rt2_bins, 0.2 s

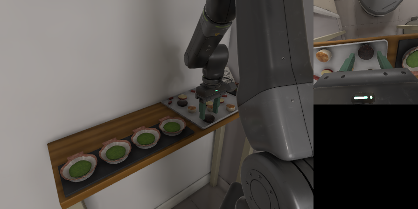R 339 -349 34, 0 0 -100, 35 94 1, 61. Base. Camera 104 265 443, 54 -68 -49, -80 -60 -6

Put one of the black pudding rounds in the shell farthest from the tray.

0 129 128 121 128 128 128 113 128 128 128
